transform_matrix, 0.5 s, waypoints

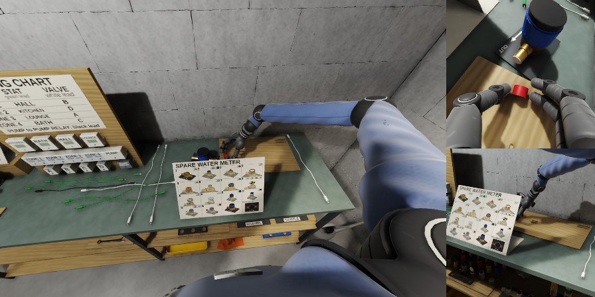R 795 -237 45, 6 55 -83, 98 14 16, 37, tips 0 -31 177, 15 29 178, -15 29 178. Base. Head -16 46. Camera 134 -31 826, 67 -19 -72, -28 -96 0
matrix: -0.203 0.977 0.057 0.795 0.824 0.140 0.549 -0.237 0.528 0.158 -0.834 0.045; gripper: 0.037; thumb: 0.000 -0.031 0.177; index: 0.015 0.029 0.178; middle: -0.015 0.029 0.178
base: 0.000 0.000 0.000
head: -0.279 0.803

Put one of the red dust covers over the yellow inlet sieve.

matrix: -0.189 0.982 0.007 0.796 0.982 0.189 -0.001 -0.228 -0.002 0.007 -1.000 0.052; thumb: 0.000 -0.030 0.177
base: 0.000 0.000 -0.001
head: -0.277 0.803
